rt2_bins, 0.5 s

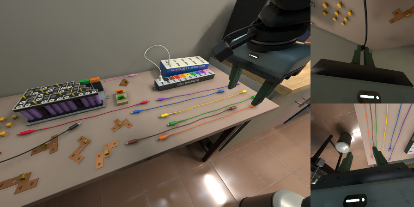R 435 -260 996, 6 -25 -97, 97 26 -1, 60. L 404 597 971, 51 50 -70, -70 72 0, 11. Base. Camera 237 -9 1171, 71 -7 -70, -10 -99 0

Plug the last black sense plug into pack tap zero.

0 128 128 128 128 128 128 116 149 110 128 128 128 118 255 129 130 138
